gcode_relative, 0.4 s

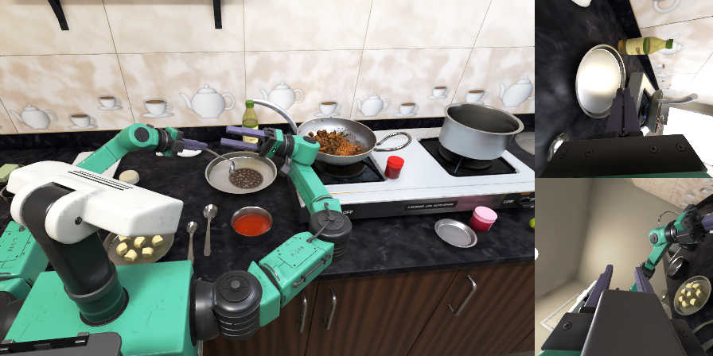R 481 -198 300, -12 94 31, 33 33 -88, 40. L 666 -110 159, 51 -71 -48, 31 -37 87, 1. Camera -240 -209 710, 79 -10 -61, -11 -99 2

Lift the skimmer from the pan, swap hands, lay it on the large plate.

T2 G91 G1 X40.5 Y16.6 Z-44.5 A-0.1 B2.4 C15.6 S0.0
